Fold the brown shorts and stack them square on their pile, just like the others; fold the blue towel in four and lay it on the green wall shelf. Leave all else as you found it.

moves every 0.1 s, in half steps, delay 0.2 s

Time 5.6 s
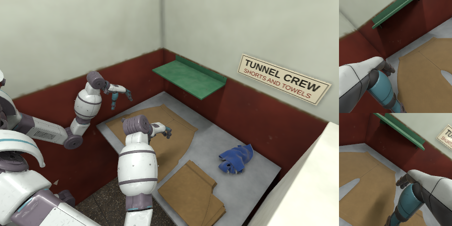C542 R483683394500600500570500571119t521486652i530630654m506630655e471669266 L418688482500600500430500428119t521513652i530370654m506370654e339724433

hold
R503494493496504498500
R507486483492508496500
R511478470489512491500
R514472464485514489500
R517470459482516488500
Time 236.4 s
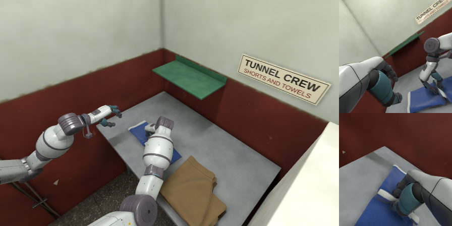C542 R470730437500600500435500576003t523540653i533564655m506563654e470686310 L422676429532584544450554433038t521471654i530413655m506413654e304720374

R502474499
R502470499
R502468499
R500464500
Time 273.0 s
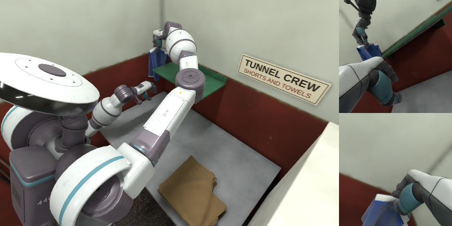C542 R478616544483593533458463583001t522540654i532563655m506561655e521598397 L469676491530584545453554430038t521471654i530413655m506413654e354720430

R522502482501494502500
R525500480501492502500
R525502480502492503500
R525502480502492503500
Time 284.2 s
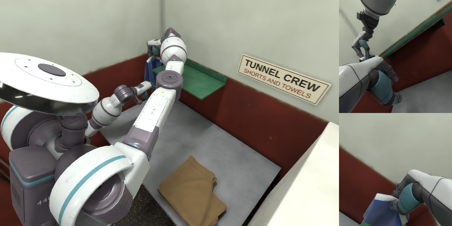C542 R467634545479596520431471566001t523540654i532563655m506560654e499607409 L469676491530584545453554430038t521471654i530413655m506413654e354720430

hold
hold
hold
hold
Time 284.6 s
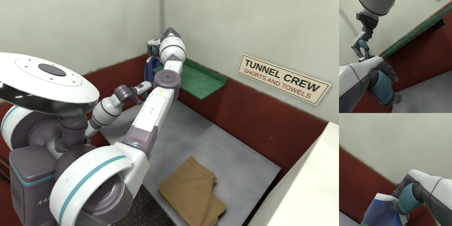C542 R467634545479596520431471566001t523540654i532563655m506560654e497607410 L469676491530584545453554430038t521471654i530413655m506413654e354720430

hold
hold
hold
hold
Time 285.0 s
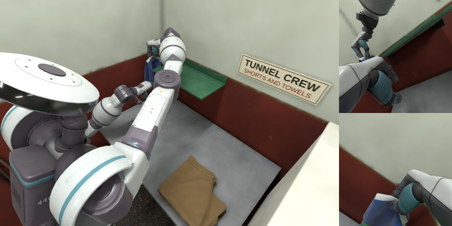C542 R467634546479596520431471566001t523540654i532563655m506560654e497607410 L469676491530584545453554430038t521471654i530413655m506413654e354720430

hold
hold
hold
hold
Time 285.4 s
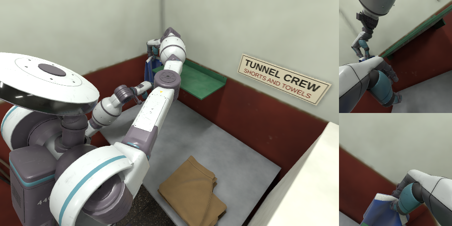C542 R467634545479596520431471566001t523540654i532563655m506560654e497607410 L469676491530584545453554430038t521471654i530413655m506413654e354720430

hold
hold
hold
hold
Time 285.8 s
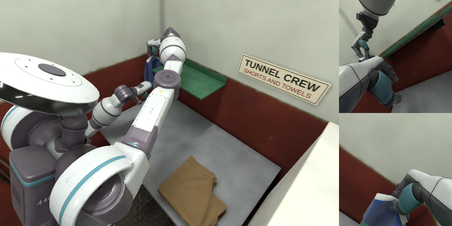C542 R467634545479596520431471566001t523540654i532563655m506560654e497607410 L469676491530584545453554430038t521471654i530413655m506413654e354720430

hold
hold
hold
hold
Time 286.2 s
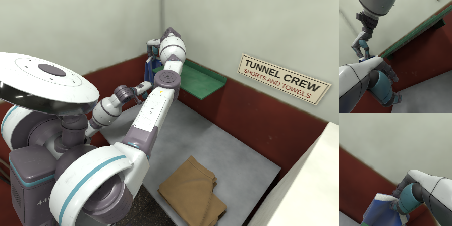C542 R467634545479596520431471566001t523540654i532563655m506560654e497607410 L469676491530584545453554430038t521471654i530413655m506413654e354720430

hold
hold
hold
hold
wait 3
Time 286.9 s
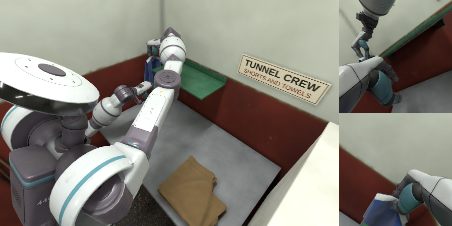C542 R467634545479596520431471566001t523540654i532563655m506560654e497607410 L469676491530584545453554430038t521471654i530413655m506413654e354720430

hold
hold
hold
hold
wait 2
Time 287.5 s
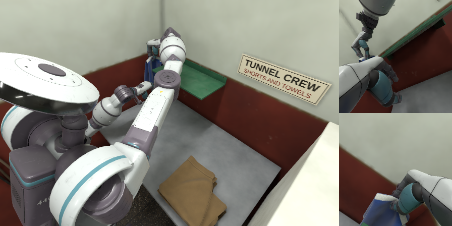C542 R467634545479596520431471566001t523540654i532563655m506560654e497607410 L469676491530584545453554430038t521471654i530413655m506413654e354720430

R500484500501500502500
R501470502504502502500
R502460499505506504500
R502460496505506504500e534480486
R505456497505506507500
R502454499505506507500
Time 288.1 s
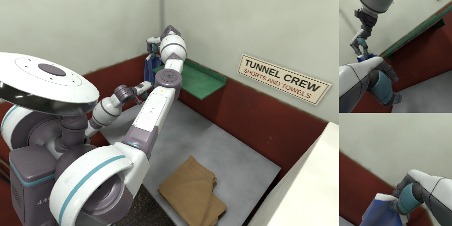C542 R467629546478595522433469567001t523540654i532563655m506560654e499605409 L469676491530584545453554430038t521471654i530413655m506413654e354720430

R502454499506506505500
R500454497505506504500
R505454497505506504500
R505452497506506505500
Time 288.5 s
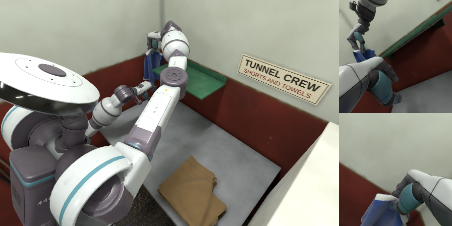C542 R467619546476593527437464569001t523540654i532563655m506560654e505601406 L469676491530584545453554430038t521471654i530413655m506413654e354720430

R503452498506506505500e520478483
R505452497506508505500
R507454495506506505500
R507452493506506505500
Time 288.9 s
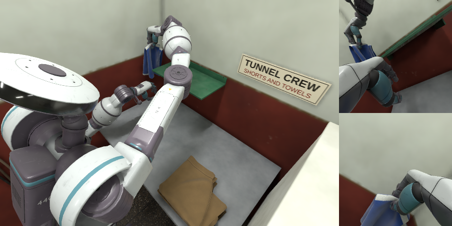C542 R468610545474591531441459570001t523540654i532563655m506560654e509597403 L469676491530584545453554430038t521471654i530413655m506413654e355720430

R510458493506506505500
R510458493506506505500
R511460492505506504500
R512460489505506504500
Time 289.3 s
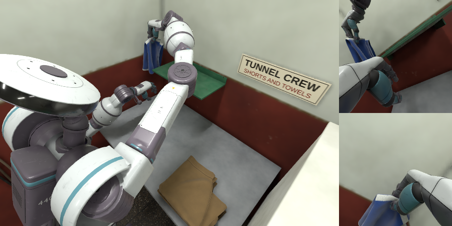C542 R470600544473589536446455571001t523541654i532564655m506560655e513594400 L469676491530584545453554430038t521471654i530413655m506413654e355720431

R512464486506506505500e530478477
R515466487506506505500e530482474
R518466485508508504500
R518474485505506504500
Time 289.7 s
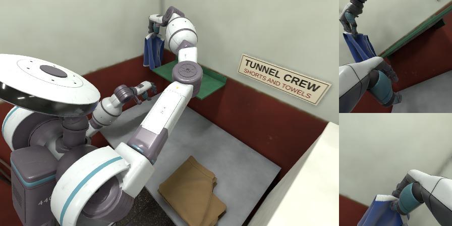C542 R472592542472587541451450572001t523541654i532564655m506561655e518590396 L469676491530584545453554430038t521471654i530413655m506413654e355720431

R520470483504504502500
R523472484
R523476481500498500500
R525478480
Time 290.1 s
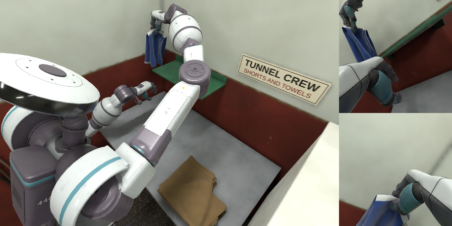C542 R476585539472584545455446572001t523541654i532564655m506561655e524587391 L469676491530584545453554430038t521471654i530413655m506413654e354720430

R528480478497496500500
R528482478
R529484475497496500500e516490481
R532486473
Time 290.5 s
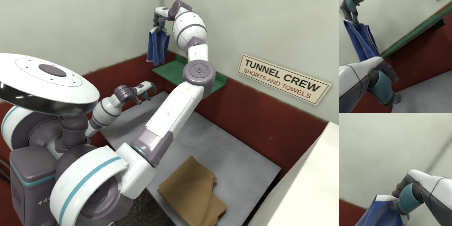C542 R481581535471585545454447571001t523541654i532564655m506561655e527586389 L469676491530584545453554430038t521471654i530413655m506413654e354720430

R535486470496496498500
R535490470
R538492471497496500500
R539494468499496498500
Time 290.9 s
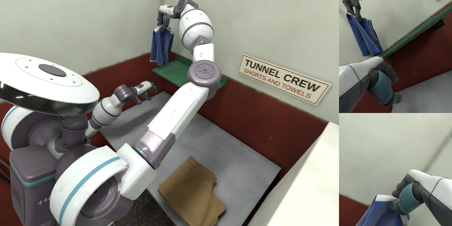C542 R487578529471586543452449571001t523541654i532564655m506561655e531584385 L469676491530584545453554430038t521471654i530413655m506413654e354720430

R540494467e527492476
R541492464497498500500
R540494462496496498500
R541498464496496498500
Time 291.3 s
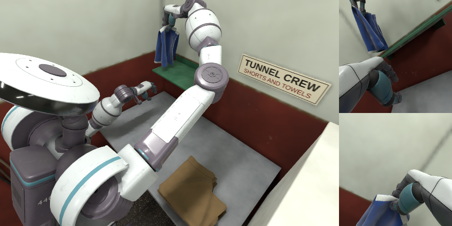C542 R496577523471587541450450571001t523541654i532564655m506561655e537584380 L469676491530584545453554430038t521471654i530413655m506413654e354720430

R542500466497496500500
R542500466497496500500
R542498463e525496473
R540498462496496498500
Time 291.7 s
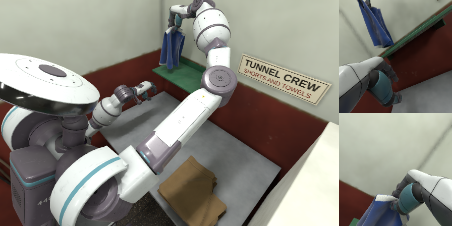C542 R503576516472588539448452571001t523541654i532564655m506561655e542585374 L469676491530584545453554430038t521471654i530413655m506413654e355720430

R540498462
R536500468497496500500
R539502468497496500500
R535502470496496498500
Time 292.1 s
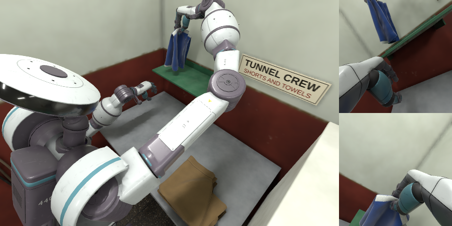C542 R512576508472589537446454570001t523541654i532564655m506561655e547585369 L469676491530584545453554430038t521471654i530413655m506413654e355720431

R534500471e515498480
R528500473499496498500e513498481
R516498481
R507502493
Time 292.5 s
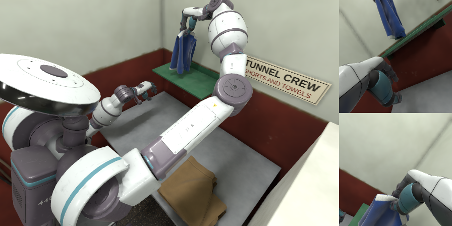C542 R520576501472589535444455570001t523541654i532564655m506560655e551586364 L469676491530584545453554430038t521471654i530413655m506413654e355720431

hold
hold
R500500503499500498500
hold
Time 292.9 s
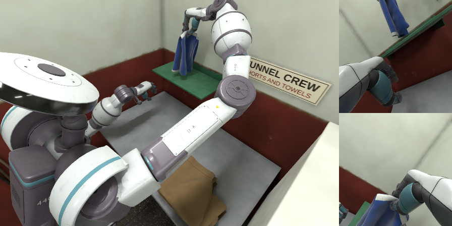C542 R522576499472590534443456569001t523541654i532564655m506560655e552586363 L469676491530584545453554430038t521471654i530413655m506413654e354720430

hold
hold
hold
hold
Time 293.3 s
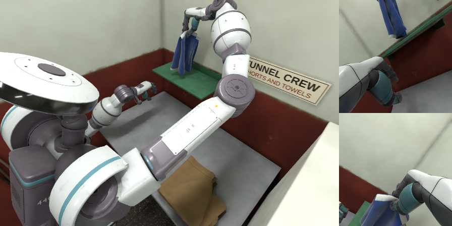C542 R522576499472590534443456569001t523541654i532564655m506560655e552586363 L469676491530584545453554430038t521471654i530413655m506413654e354720430

hold
hold
hold
hold
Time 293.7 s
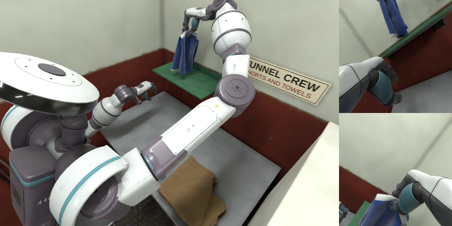C542 R522576499472590534443456569001t523541654i532564655m506560655e552586363 L469676491530584545453554430038t521471654i530413655m506413654e354720430

hold
hold
hold
hold
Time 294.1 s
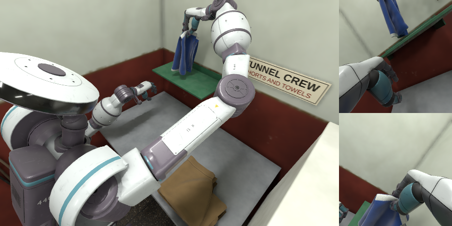C542 R522576499472590534443456569001t523541654i532564655m506560655e552586363 L469676491530584545453554430038t521471654i530413655m506413654e354720430

hold
hold
hold
Re501516504
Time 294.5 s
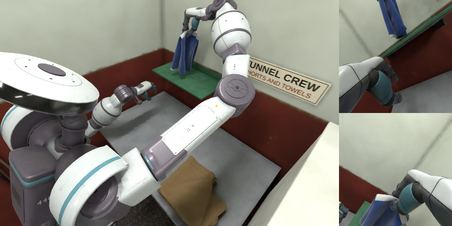C542 R522576499472590534443456569001t523541654i532564655m506560655e552586363 L469676491530584545453554430038t521471654i530413655m506413654e354720430

Re500534514
R500502500e501546522
R500498500e497548527 Le502500499
Re492546527
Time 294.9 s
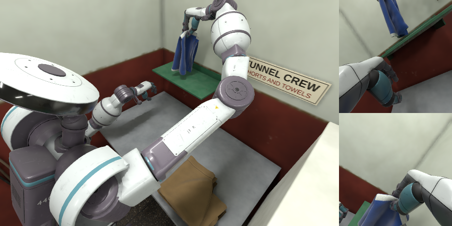C542 R522576499472590534443456569001t523541654i532564655m506560655e552589365 L469676491530584545453554430038t521471654i530413655m506413654e354720430

Re489548530 Le499500498
Re486546529
Re481542533
Re480544534
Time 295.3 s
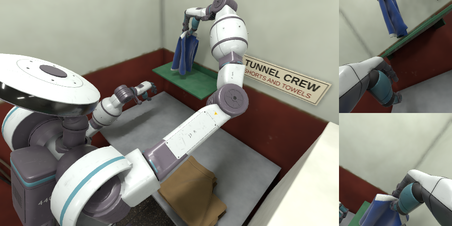C542 R522577499472590534443456569001t523541654i532564655m506560655e551599370 L469676491530584545453554430038t521471654i530413655m506413654e355720430

Re477540533
R501498502e474534533
Re469536536
Re466534536
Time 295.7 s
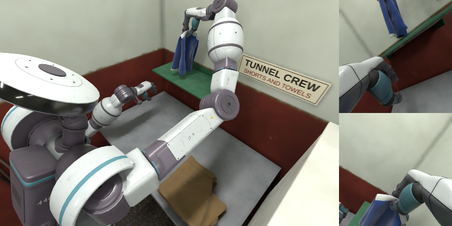C542 R522576499472590534443456569001t523541654i532564655m506560655e547608377 L469676491530584545453554430038t521471654i530413655m506413654e355720430

Re466528536
Re462526536
Re469518529
hold
